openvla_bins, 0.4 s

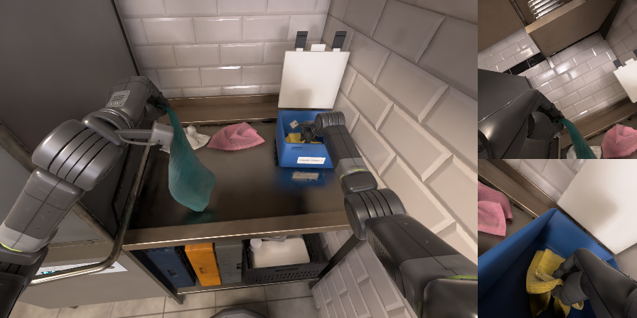R 268 -68 858, 0 64 77, 3 -77 64, 5, tips 8 30 125, 21 49 125, 1 52 128, -13 49 123, -27 49 109. L -168 -114 457, 15 -2 99, 9 100 1, 0, tips 13 -41 124, 22 -51 126, 2 -47 124, -12 -47 122, -27 -49 109. Base. Head -6 46. Camera 1476, 0 -70 -72

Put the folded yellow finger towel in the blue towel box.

128 131 128 126 128 128 0 128 128 128 128 128 128 128 128 128 128 128 128 128 128 128 128 128 128 128 128 128 0 128 128 128 128 128 128 128 128 128 128 128 128 128 128 128 128 128 128 128 128
